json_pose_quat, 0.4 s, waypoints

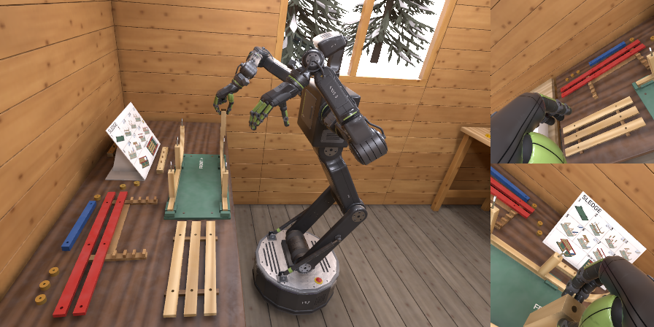R 481 -88 351, 0 -1 -100, 100 -2 0, 19, tips 15 30 125, 24 65 125, 6 64 126, -10 42 56, -22 42 51. L 360 401 488, 1 0 -100, -99 -17 -1, 96, tips 15 12 123, 21 -106 124, 4 -106 125, -13 -107 122, -28 -104 102. Base. Camera 555 1282 831, -13 -87 -48, -99 10 7
{"right": {"position": [0.481, -0.088, 0.351], "rotation": [0.002, 0.714, 0.700, -0.002], "gripper": 0.019, "thumb": [0.015, 0.030, 0.125], "index": [0.024, 0.065, 0.125], "middle": [0.006, 0.064, 0.126], "ring": [-0.010, 0.042, 0.056], "little": [-0.022, 0.042, 0.051]}, "left": {"position": [0.360, 0.401, 0.488], "rotation": [0.003, -0.765, 0.644, -0.004], "gripper": 0.096, "thumb": [0.015, 0.012, 0.123], "index": [0.021, -0.106, 0.124], "middle": [0.004, -0.106, 0.125], "ring": [-0.013, -0.107, 0.122], "little": [-0.028, -0.104, 0.102]}, "base": [0.000, 0.000, 0.000]}

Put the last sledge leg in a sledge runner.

{"right": {"position": [0.478, -0.082, 0.345], "rotation": [-0.001, 0.711, 0.703, -0.003], "gripper": 0.005, "thumb": [0.016, 0.044, 0.121], "index": [0.022, 0.058, 0.123], "middle": [0.006, 0.057, 0.123], "ring": [-0.010, 0.043, 0.056], "little": [-0.021, 0.041, 0.052]}, "left": {"position": [0.360, 0.400, 0.488], "rotation": [0.004, -0.765, 0.644, -0.003]}}
